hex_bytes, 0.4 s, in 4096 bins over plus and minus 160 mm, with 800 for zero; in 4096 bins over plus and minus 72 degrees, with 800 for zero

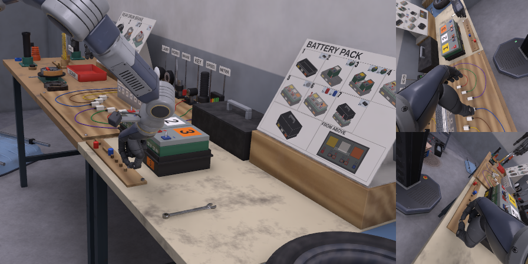R -147 489 1114, 1 100 0, -59 0 81, 0, tips 17 36 106, 19 56 107, 6 44 66, -9 40 59, -21 40 53. L -394 283 1646, -19 97 18, -69 -26 67, 85, tips 15 3 124, 21 -97 125, 4 -97 125, -12 -98 122, -27 -94 107. Base. Camera 534, 2 32 95, 100 -6 0

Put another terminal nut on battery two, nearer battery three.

7CC84D4957FA8075B0FFC80080080080080080080180D7F37F480B7F28008008008008008008008008001CB800800800800800800800800800800800800800800800800800800
